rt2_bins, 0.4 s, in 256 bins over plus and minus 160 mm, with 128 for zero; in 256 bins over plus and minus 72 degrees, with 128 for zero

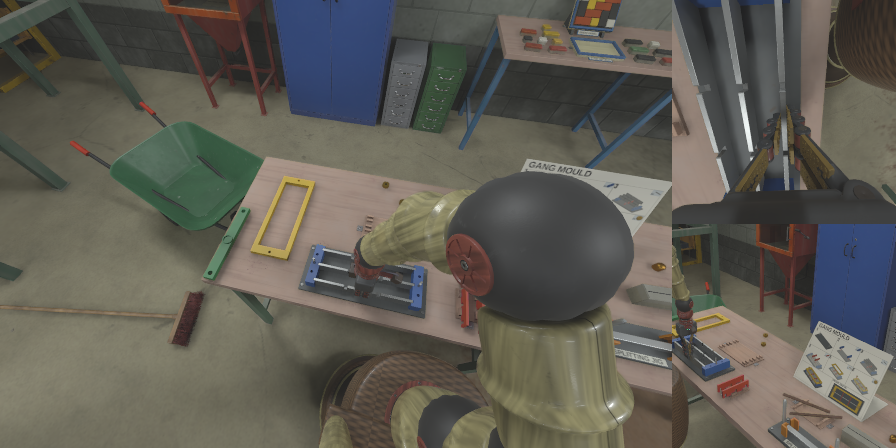R 323 214 47, -1 0 -100, -100 -7 1, 7. Base. Camera 40 215 872, 51 16 -85, 30 -95 0

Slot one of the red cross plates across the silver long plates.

0 128 128 128 128 128 128 217 128 128 128
